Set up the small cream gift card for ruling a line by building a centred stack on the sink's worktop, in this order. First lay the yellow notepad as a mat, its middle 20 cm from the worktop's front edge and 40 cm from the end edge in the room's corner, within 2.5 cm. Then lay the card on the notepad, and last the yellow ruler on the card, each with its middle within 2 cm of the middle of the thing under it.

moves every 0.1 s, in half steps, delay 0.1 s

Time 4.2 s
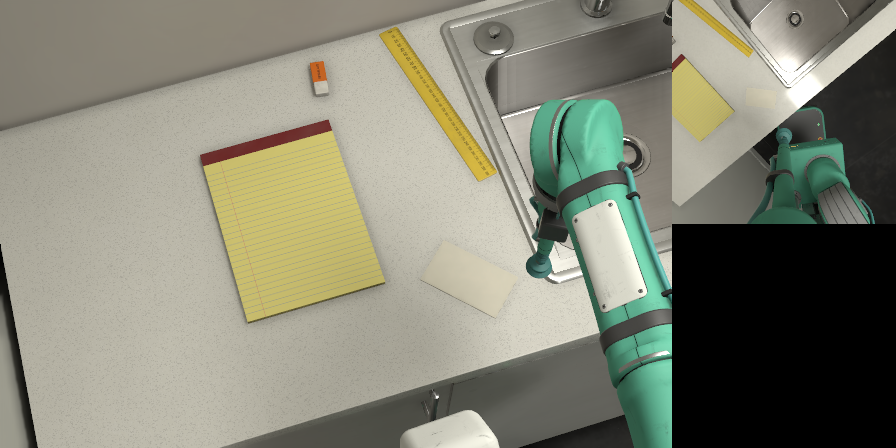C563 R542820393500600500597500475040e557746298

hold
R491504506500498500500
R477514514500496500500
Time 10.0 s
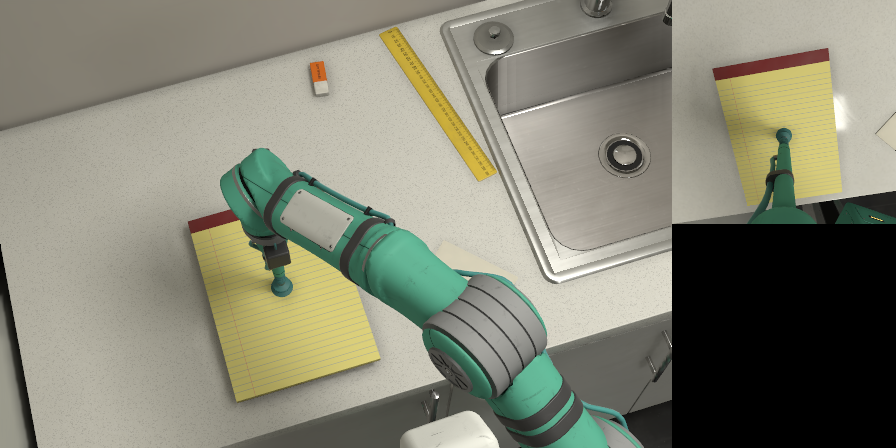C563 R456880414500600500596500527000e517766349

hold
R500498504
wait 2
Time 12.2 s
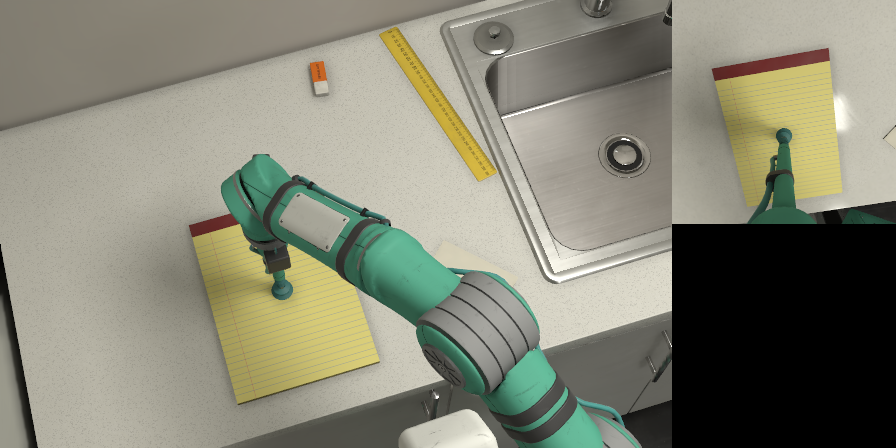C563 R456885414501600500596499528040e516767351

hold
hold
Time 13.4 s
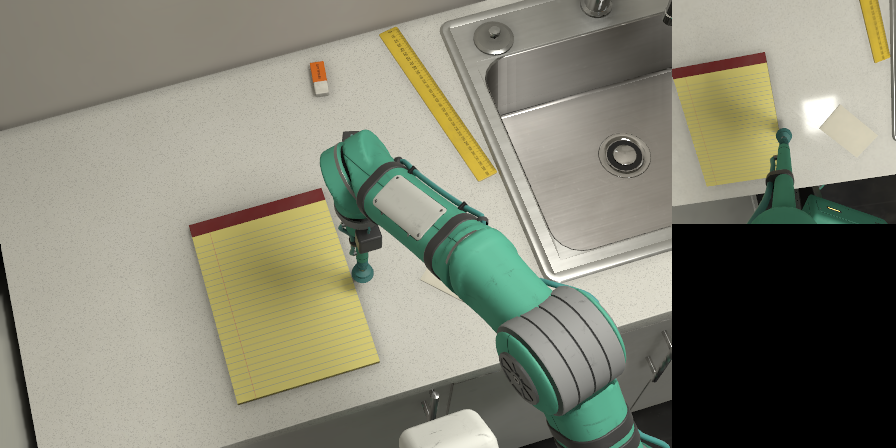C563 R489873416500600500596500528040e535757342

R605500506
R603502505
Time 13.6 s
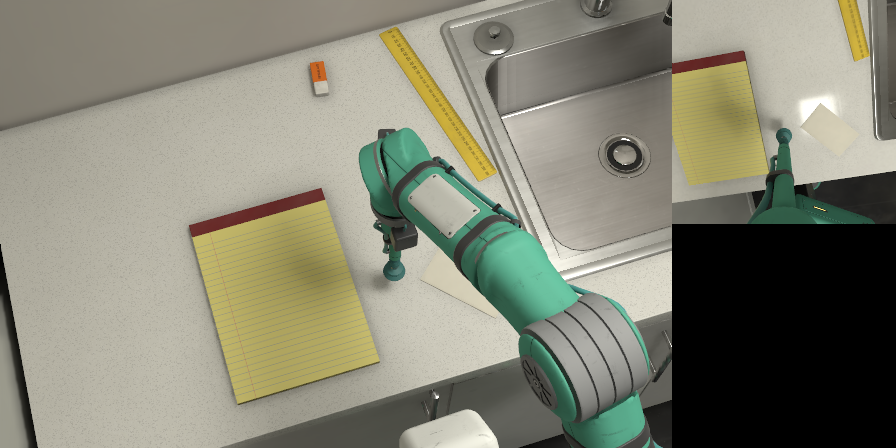C563 R504874416500600500596500528040e542754338

R601508504
R597512504
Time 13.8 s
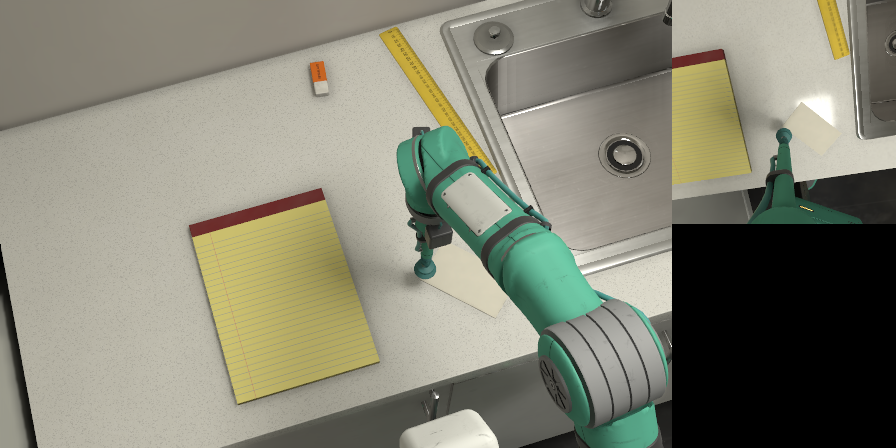C563 R512874417500600500596500528040e544754337

R576514503
R552510504
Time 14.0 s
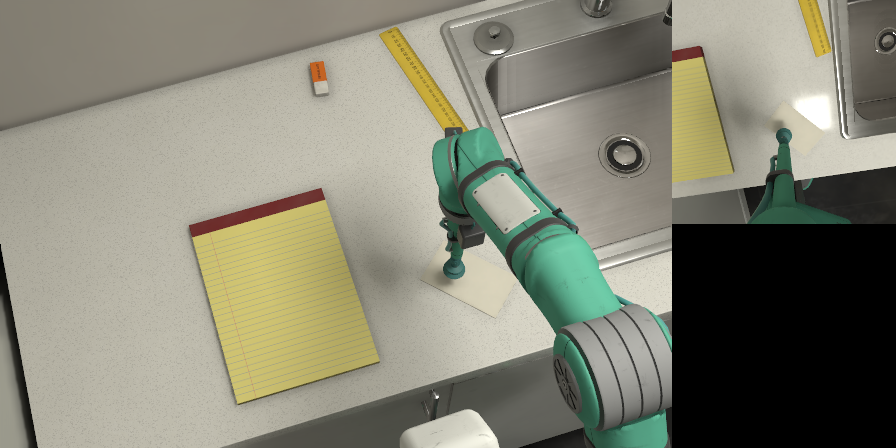C563 R524876417499600500596500527040e548753336

R525506501
R507502500
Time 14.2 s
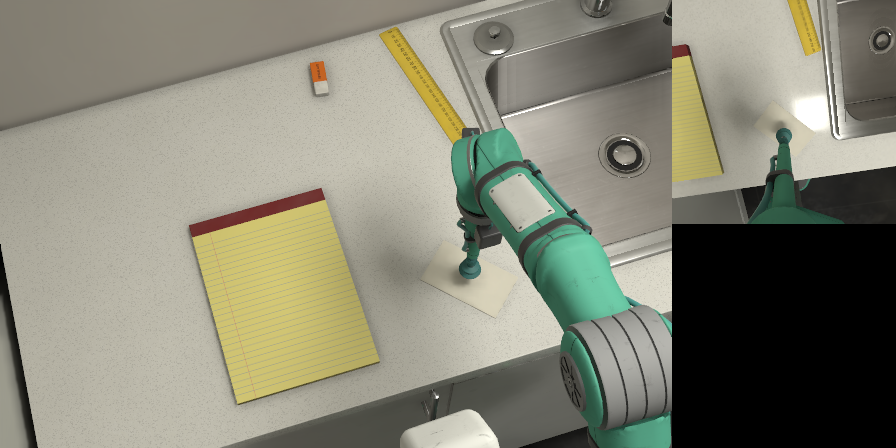C563 R527877417500600500596500528040e548753336

R501500498500500500500
hold
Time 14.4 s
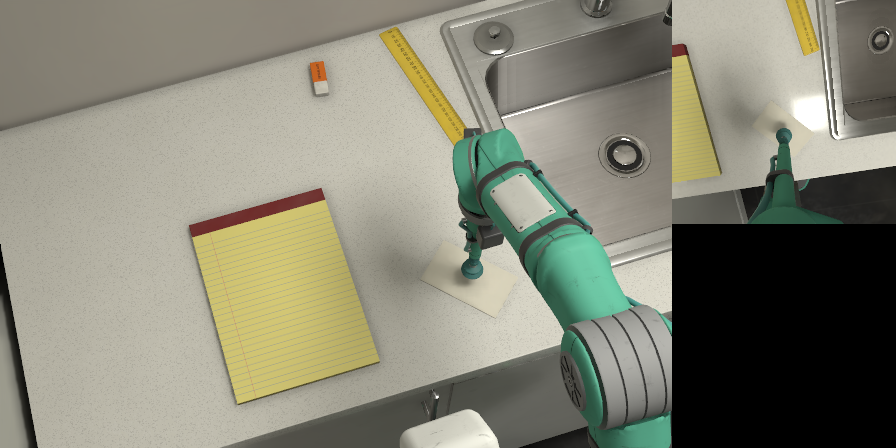C563 R527877417500600500596500528040e548754336

hold
hold
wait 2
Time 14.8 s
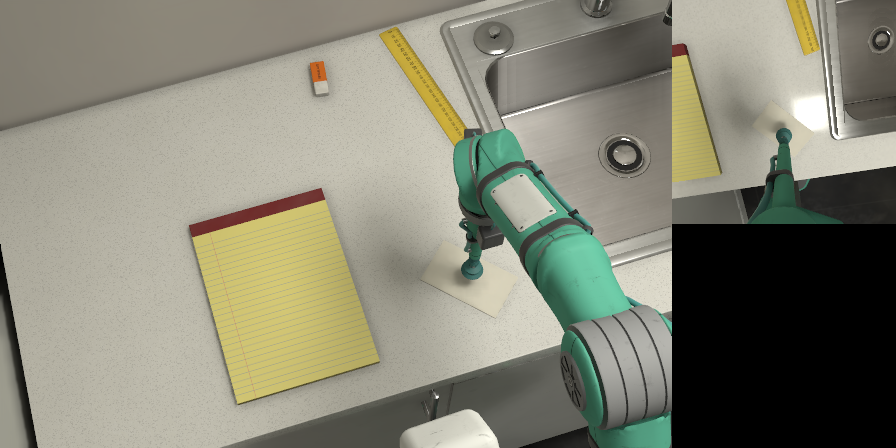C563 R527877417500600500596500528040e548754336

R500498500
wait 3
R502512501500500500460
R502526501
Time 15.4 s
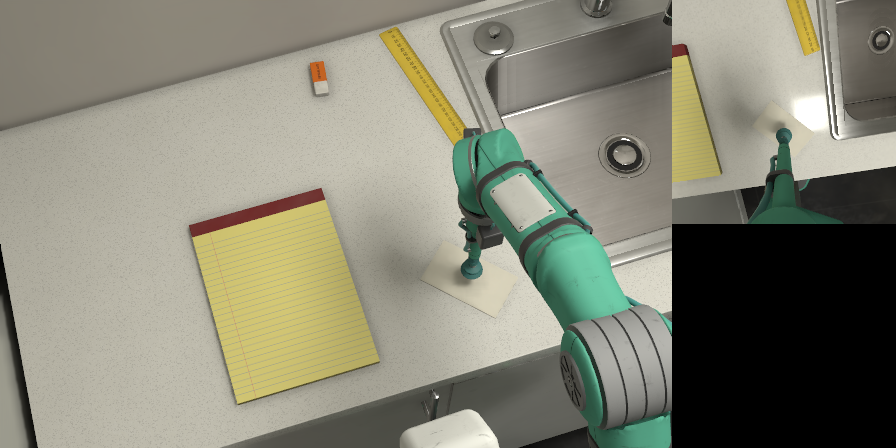C563 R527877417500600500596500528040e548754336

R502532501
R500528500
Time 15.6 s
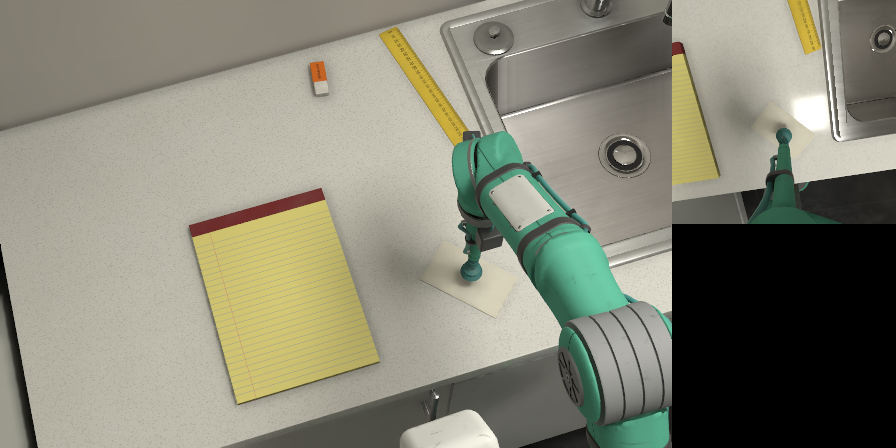C563 R527881418500600500596500528040e548755339

R500522500
R501516498
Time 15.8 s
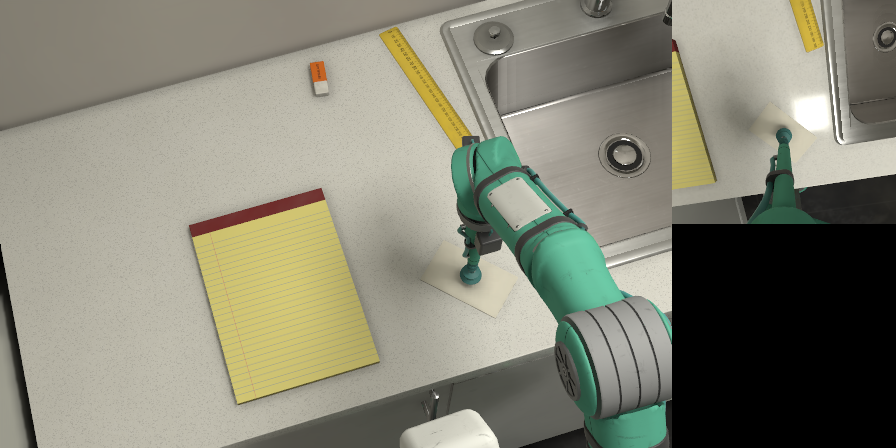C563 R527884418500600500596500528000e548755339

R501508498
hold
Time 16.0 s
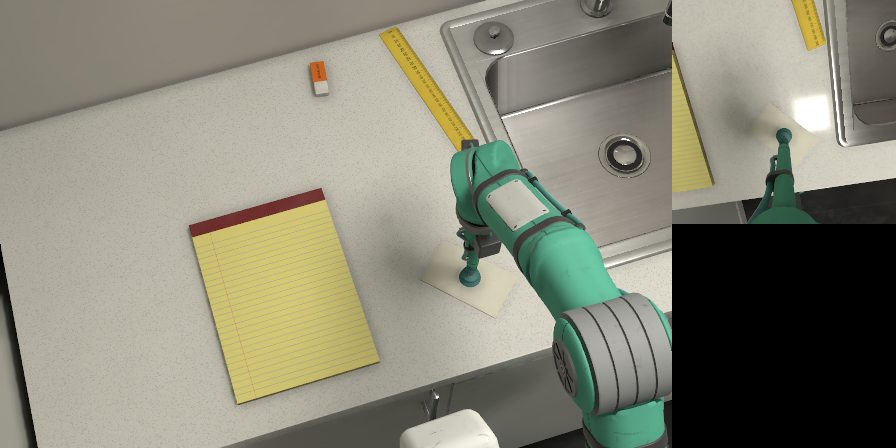C563 R527886418500600500596500528000e547756340

hold
hold
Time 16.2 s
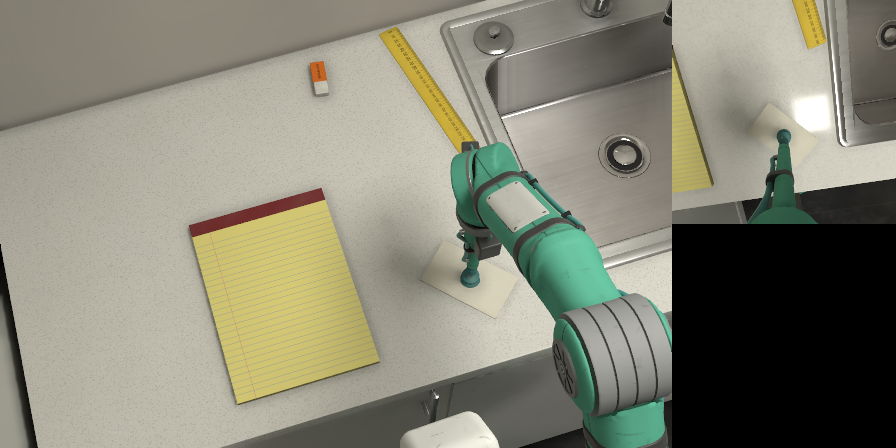C563 R527886417500600500596500528000e547756340

hold
hold
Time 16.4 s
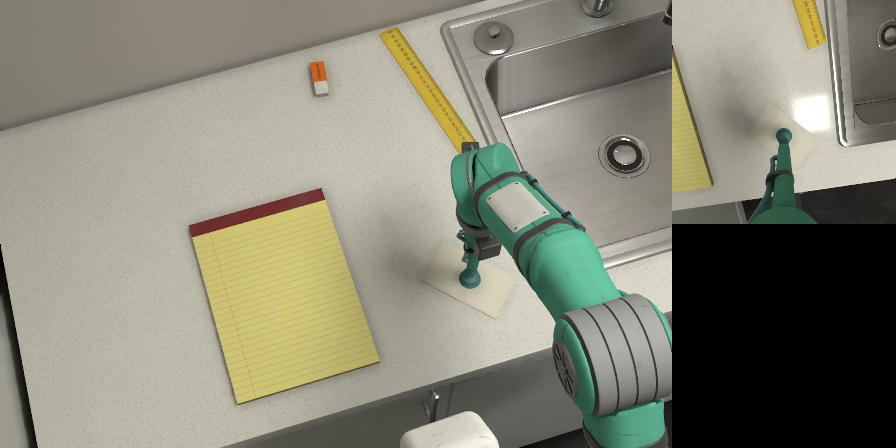C563 R527886417500600500596500528000e547756340

R501500503
R502500504
hold
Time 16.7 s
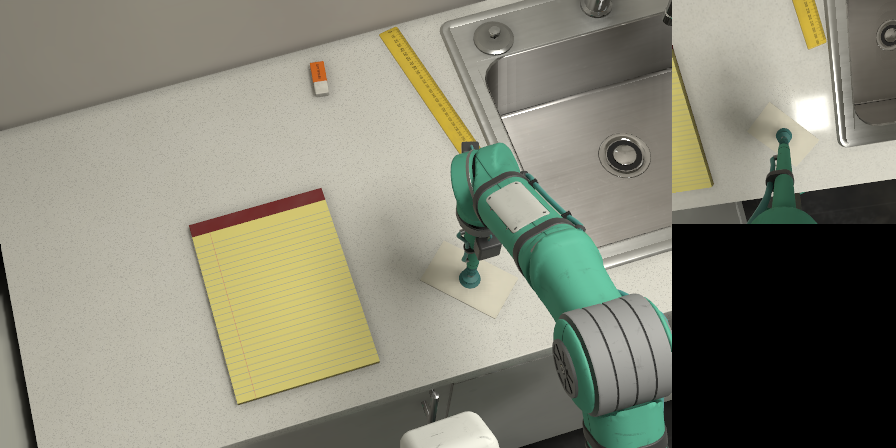C563 R527886418500600500596500528000e547756340

hold
hold
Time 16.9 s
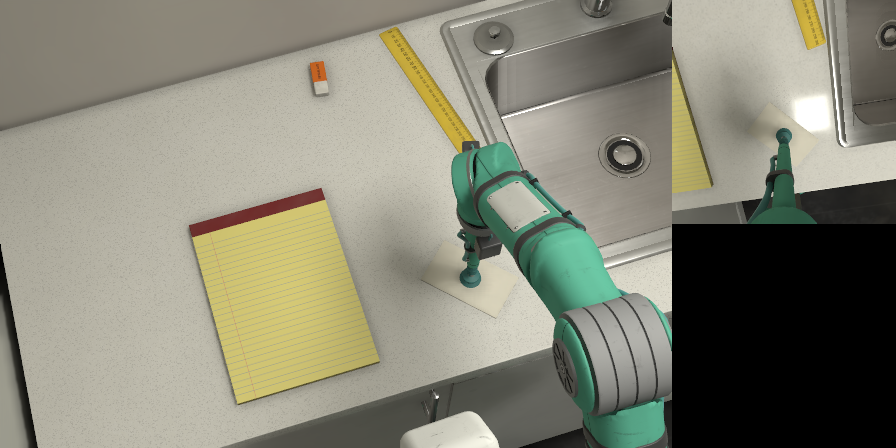C563 R527886418500600500596500528000e547756341

R499484502
R494466501
R474446500
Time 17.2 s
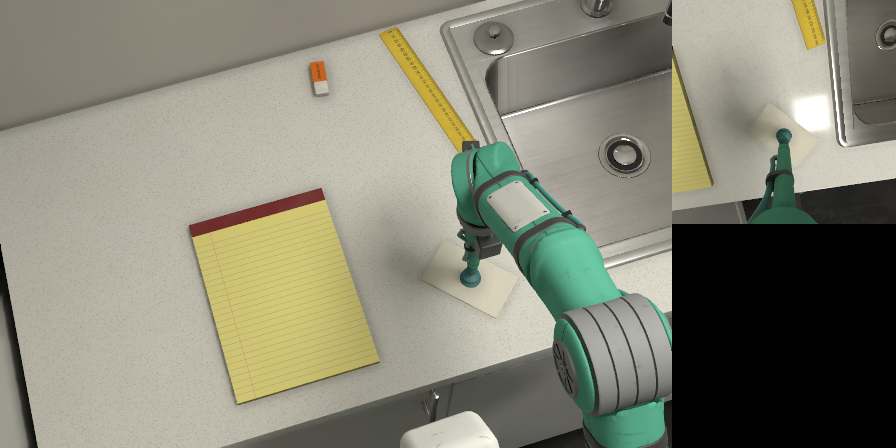C563 R527885418500600500596500528000e547756340

R447440498
R419458497
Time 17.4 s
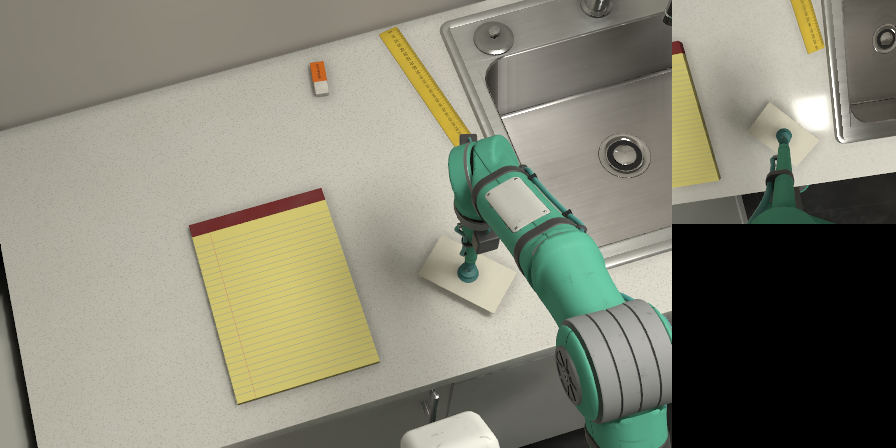C563 R524879418500600500596500528000e547754338

R402486495
R394498496
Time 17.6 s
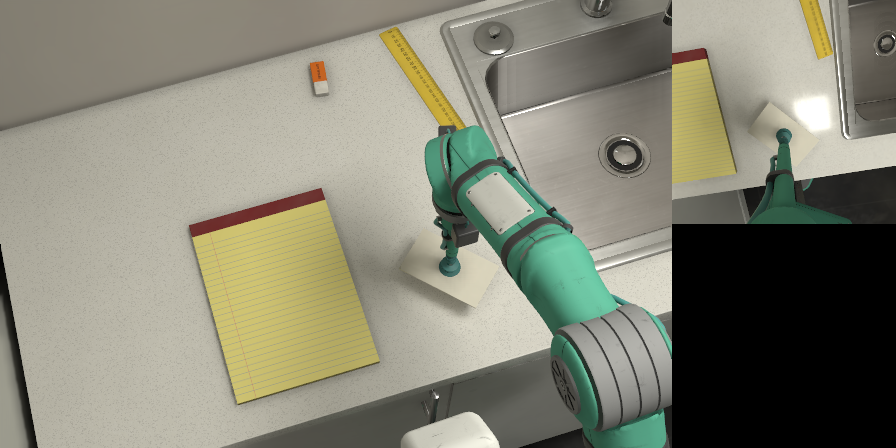C563 R513874417501600500596499528000e543754338

R392498496
R393500495
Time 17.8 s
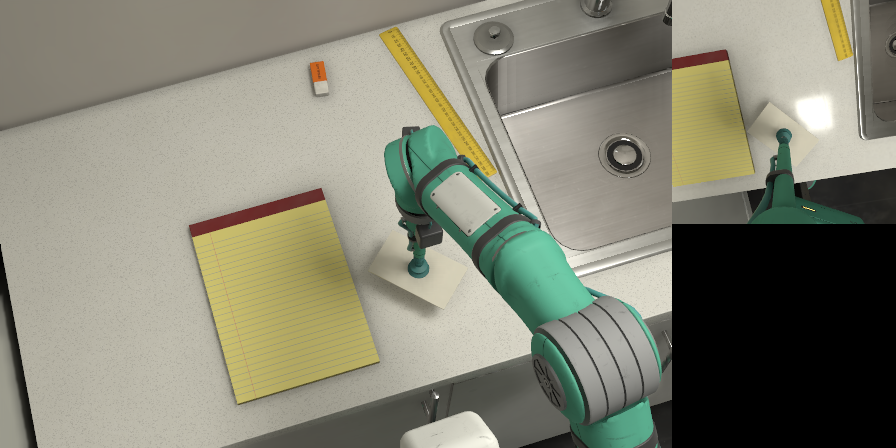C563 R501874416501600500596499528000e539755340

R393500495
R393500495
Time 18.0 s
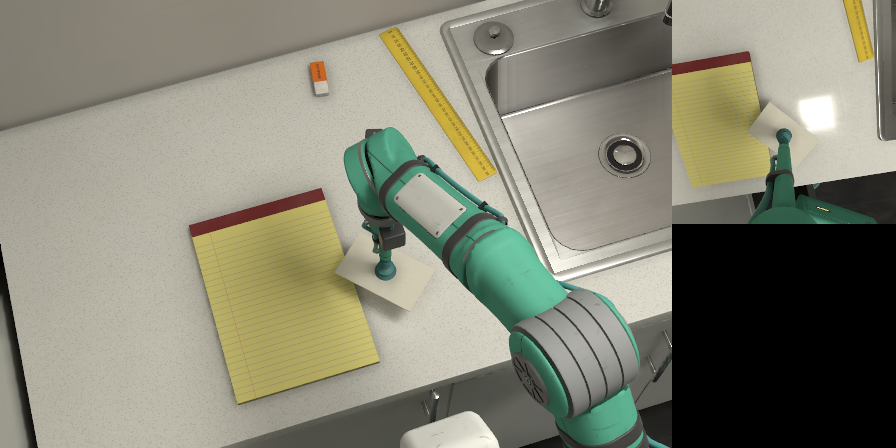C563 R492874416501600500596499528000e536756342

R393500497
R396508497
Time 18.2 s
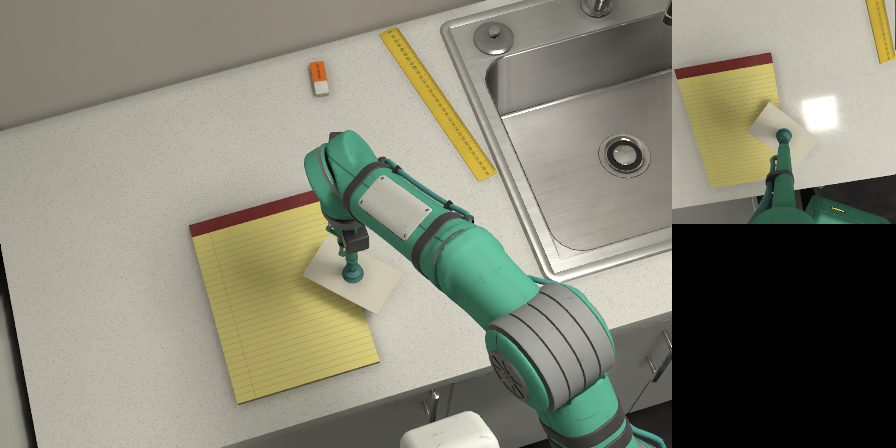C563 R480874415501600500596499528000e531758344

R402516495
R424522497
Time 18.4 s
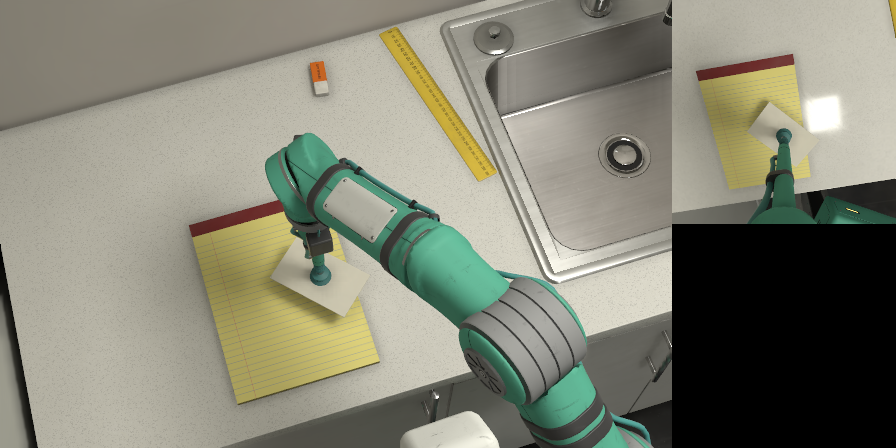C563 R468874415501600500596499528000e524761347

R452522498
R478514501
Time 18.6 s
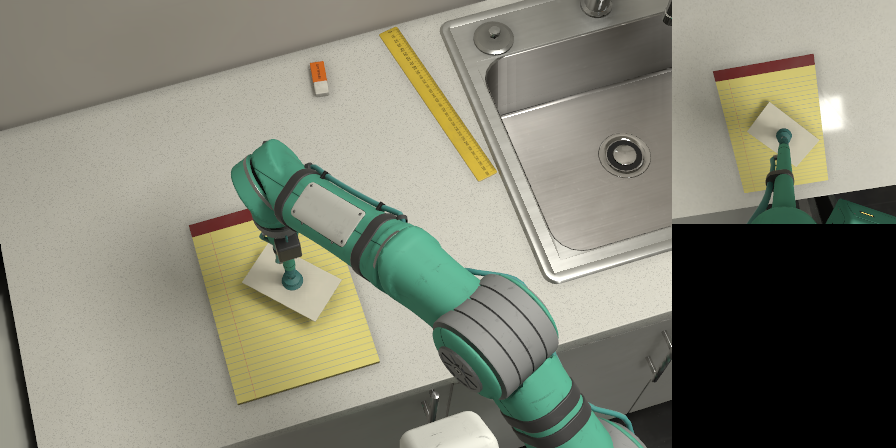C563 R459877414501600500596499528000e519764349

hold
hold
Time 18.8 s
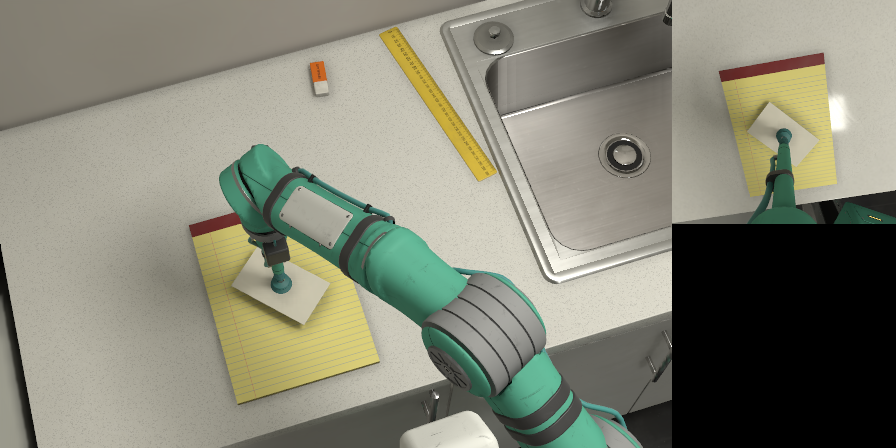C563 R456879414500600500596500528000e517766350

hold
R500510500
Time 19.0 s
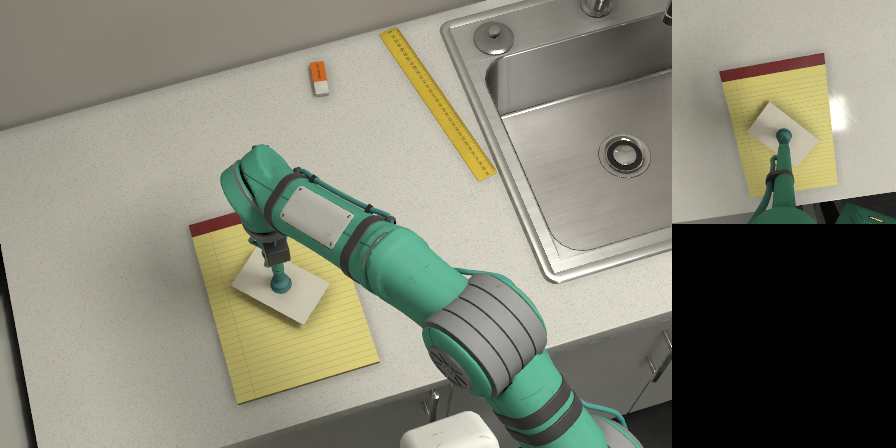C563 R456879414500600500596500528000e517766350

R500520500
R502522501
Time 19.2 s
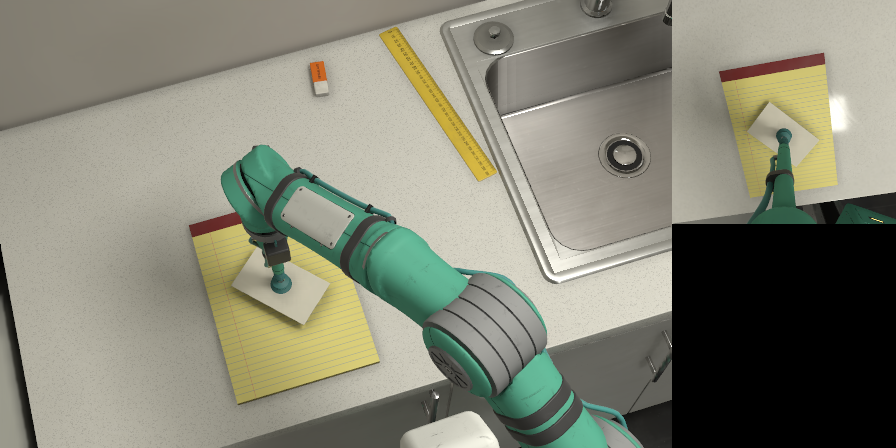C563 R456880414500600500596500528000e517766350

R502518501
R502512501
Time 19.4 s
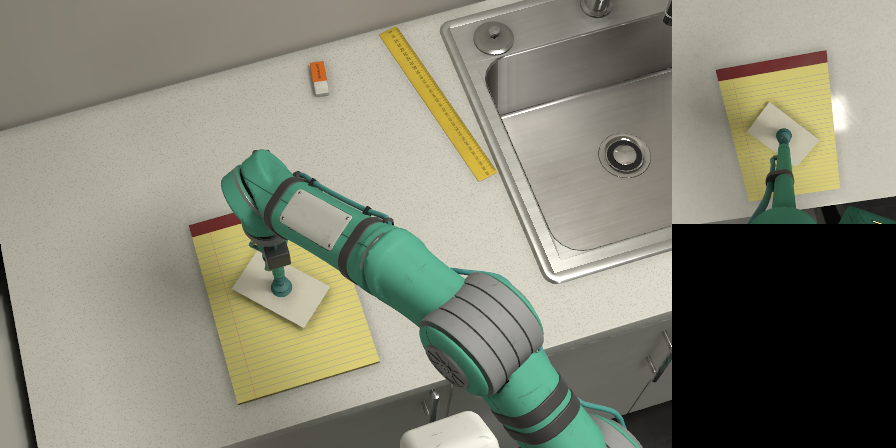C563 R456883414500600500596500528000e516767351

R502506501500500500530
hold
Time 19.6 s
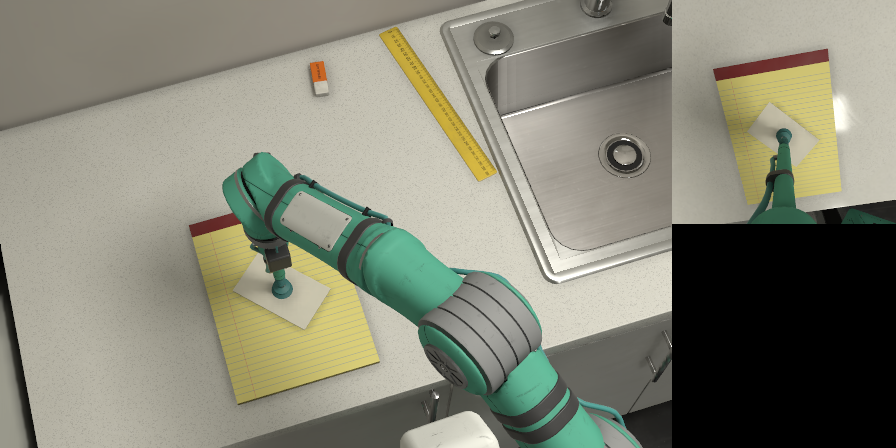C563 R456884414500600500596500528000e516767351

hold
hold
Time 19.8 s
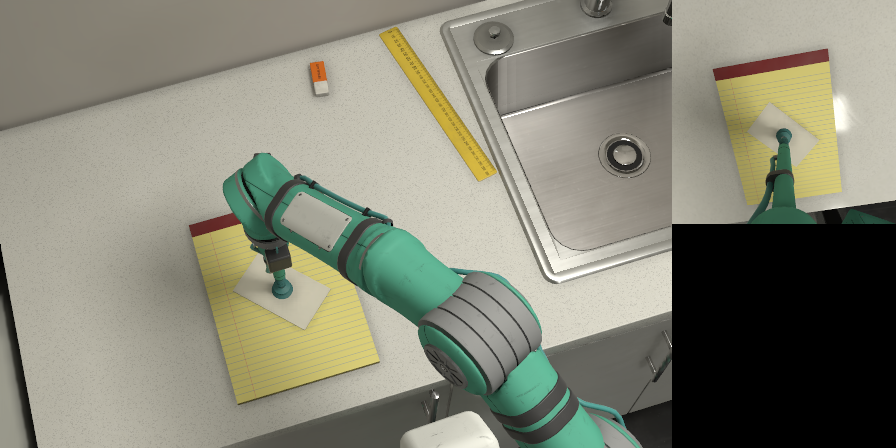C563 R456884414500600500596500528000e516767351

hold
hold
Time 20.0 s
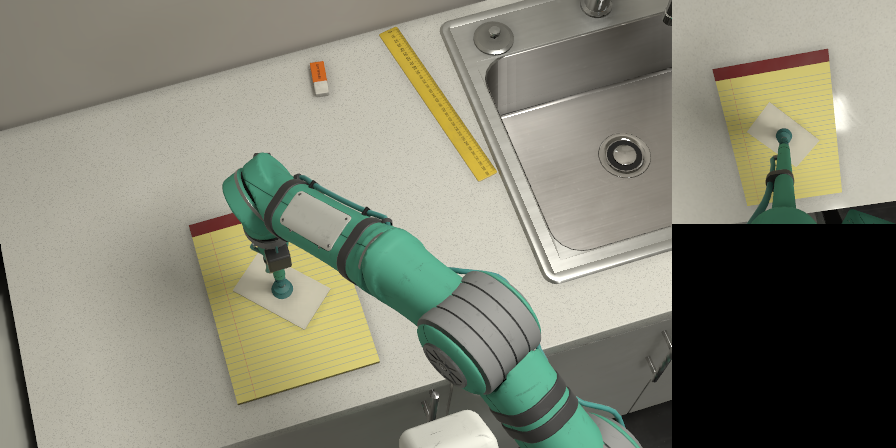C563 R456884415500600500596500528040e516767351

R501498498
hold
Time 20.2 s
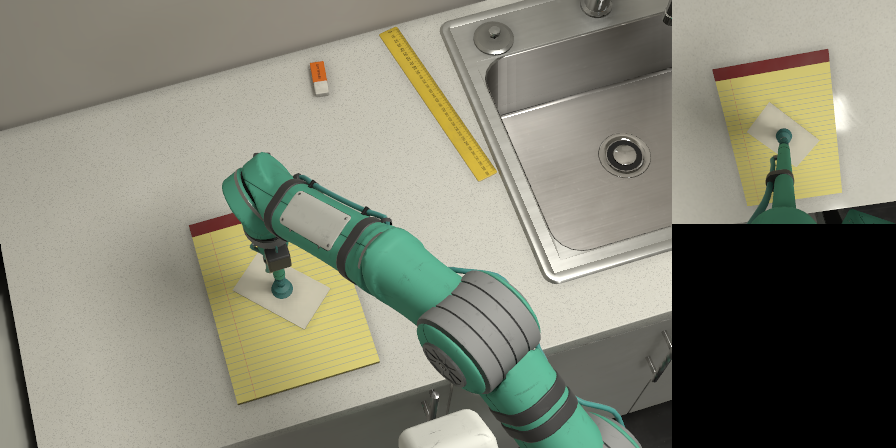C563 R456884415500600500596500528040e516767351

hold
hold
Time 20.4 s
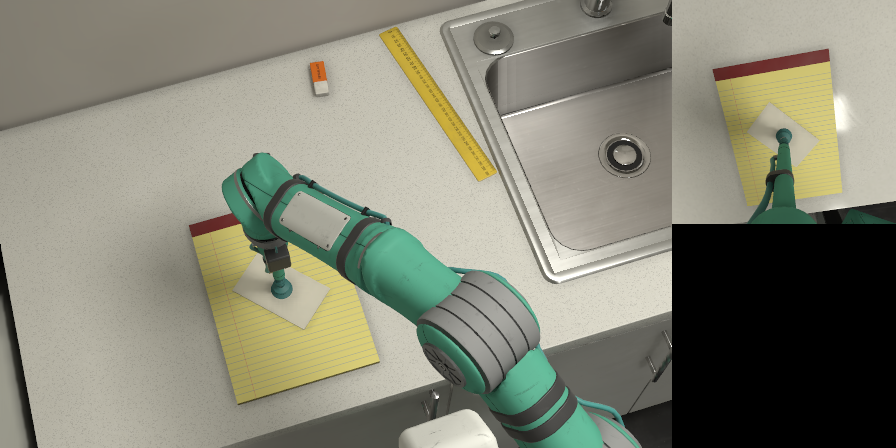C563 R456884414500600500596500528040e516767351

hold
hold
R504498498
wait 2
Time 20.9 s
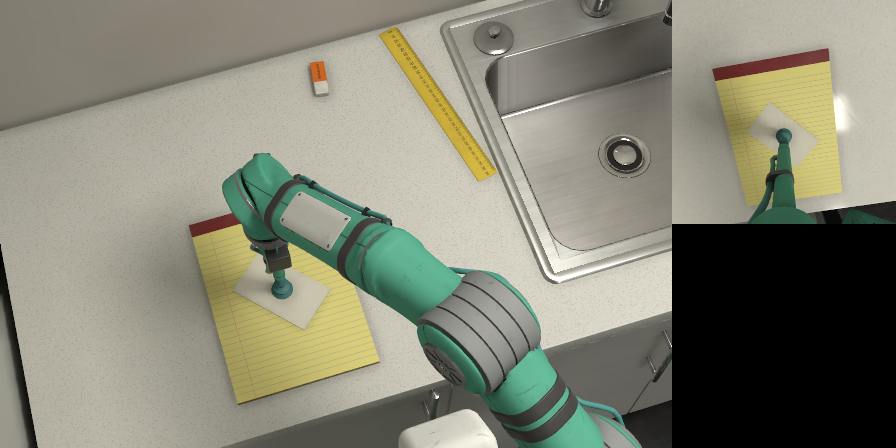C563 R456884414500600500596500528040e516767351

hold
R502478501
R506458506
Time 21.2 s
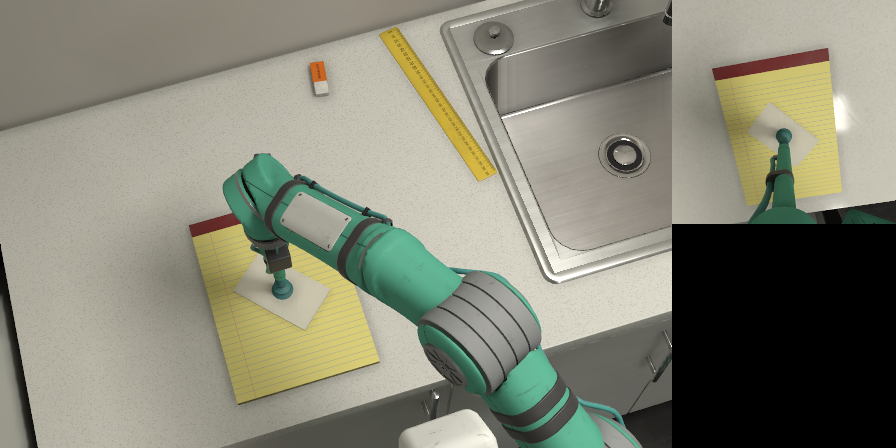C563 R456883414500600500596500528040e517767350

R522446525
R540448549
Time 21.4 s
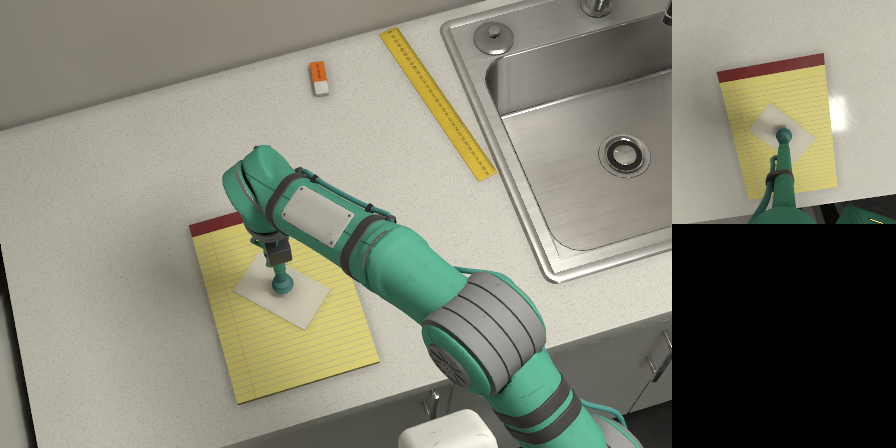C563 R457879415500600500596500528040e518766350

R553464566
R561484576
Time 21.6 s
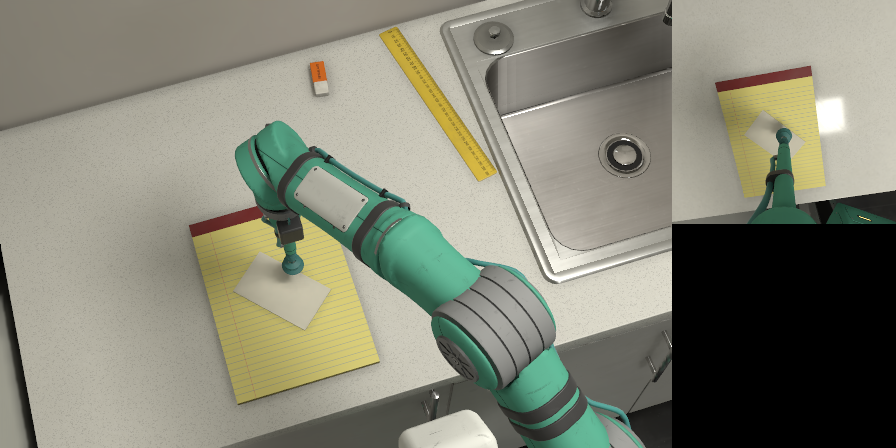C563 R462873422500600500596500528040e520765351

R565498578
R564498580503500499500
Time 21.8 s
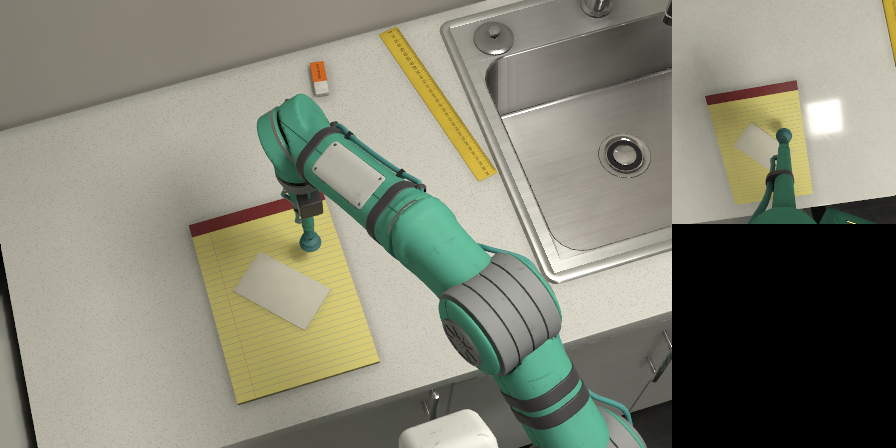C563 R469873431500600500596500528040e522765355

R564498580
R565498578
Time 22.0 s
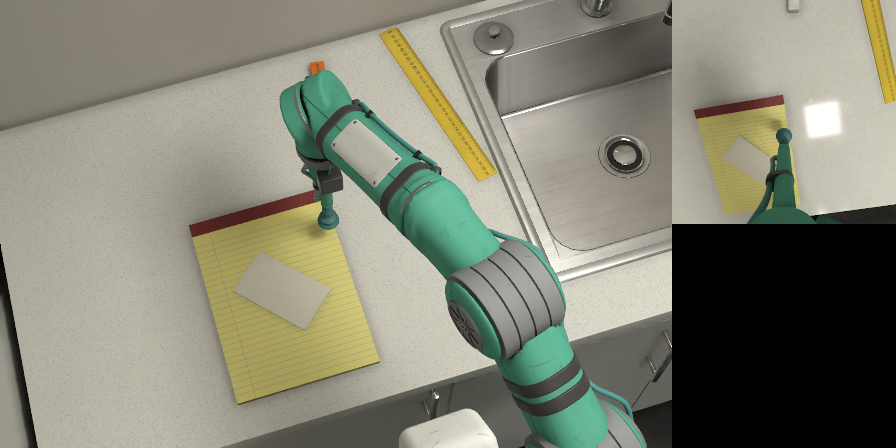C563 R476873439500600500596500528040e524767360

R565498578
R565498578
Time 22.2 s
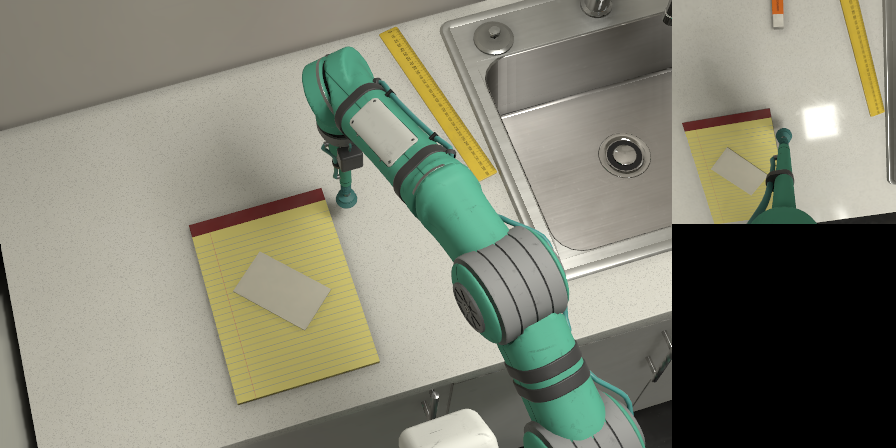C563 R485873450500600500596500528040e527771367

R564498580
R564500580
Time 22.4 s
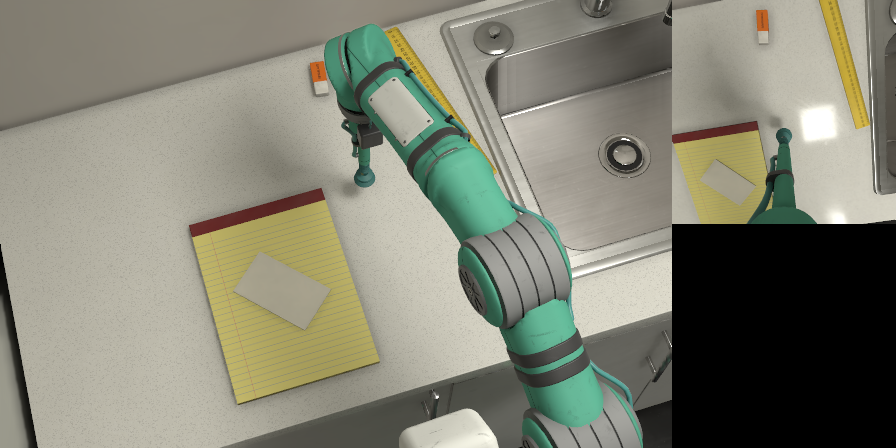C563 R490873457500600500596500528040e528772370

R565500578504500500500
R565498578
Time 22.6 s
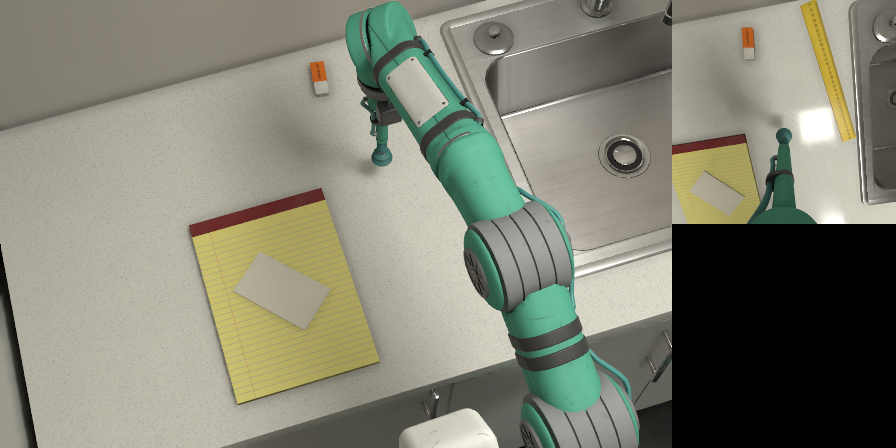C563 R497873466500600500596500528040e530776376

R565498578
R563504577
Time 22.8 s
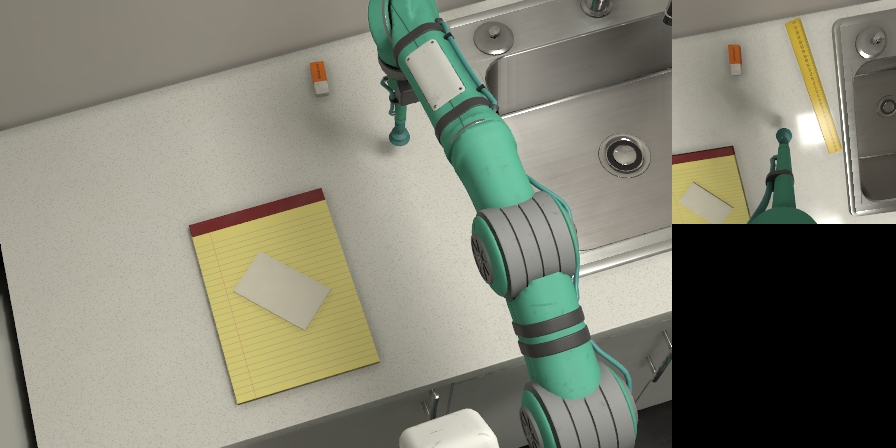C563 R504873475499600501596500528040e532780381

R559506572
R553508566
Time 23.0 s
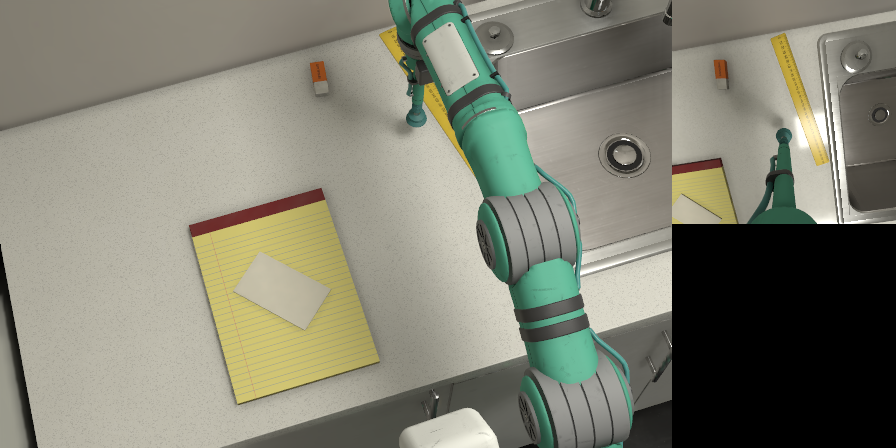C563 R511874483499600501596500528040e535787388

R544510554
R534510540
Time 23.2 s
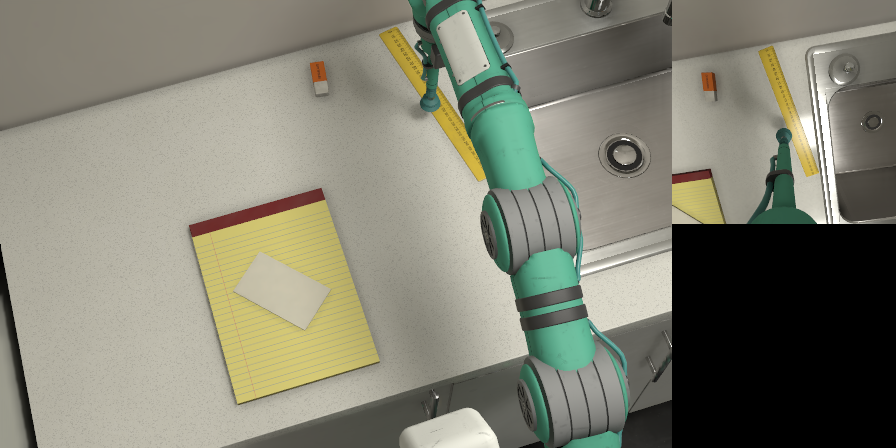C563 R517876492500600501596500528040e537798396

R520504522
R509500508
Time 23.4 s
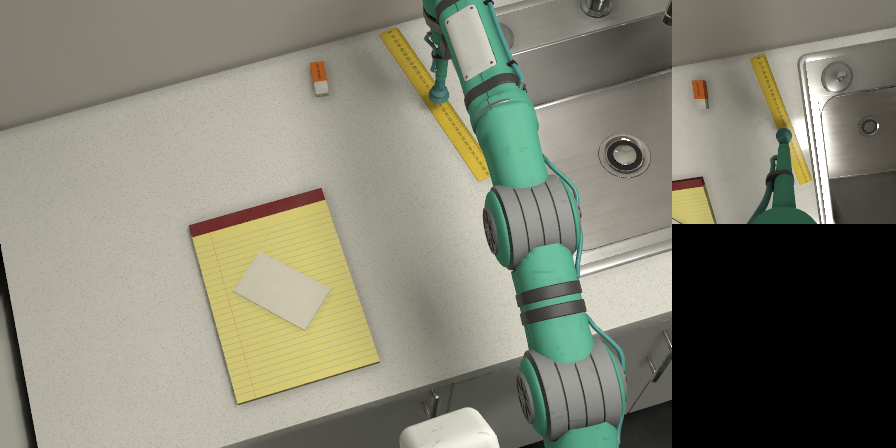C563 R520877494500600501596500528040e538800398

R503496499
hold
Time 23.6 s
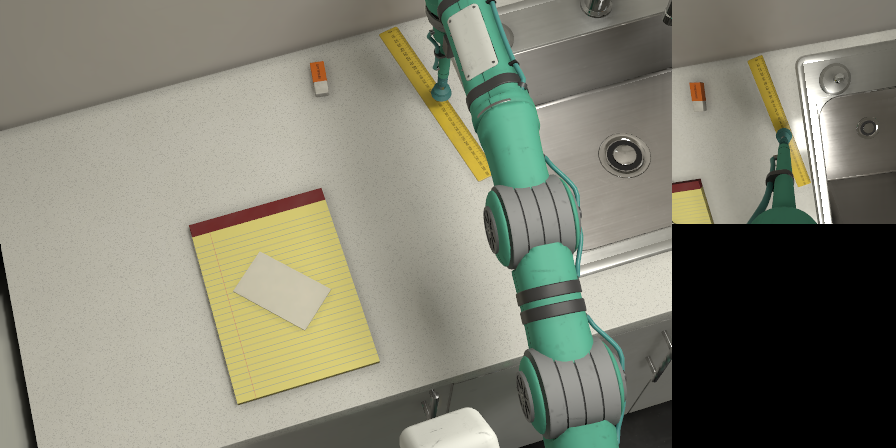C563 R520877495500600502596500528040e538802399

hold
hold
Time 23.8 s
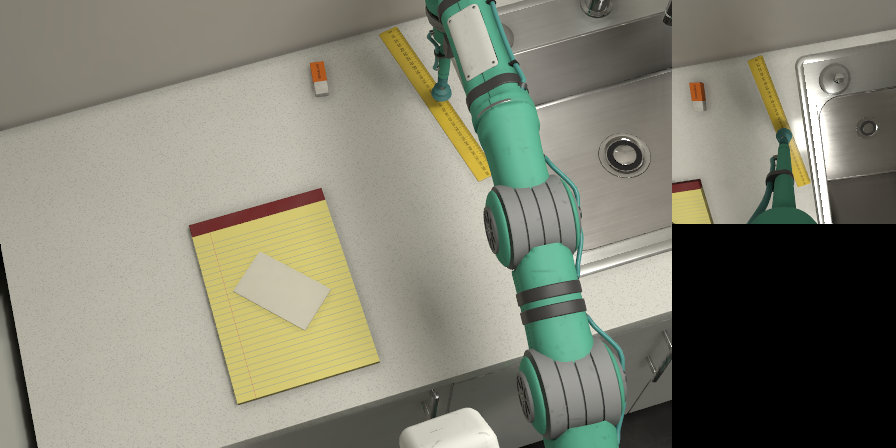C563 R520877495500600502596500528040e538802399

hold
R499496497
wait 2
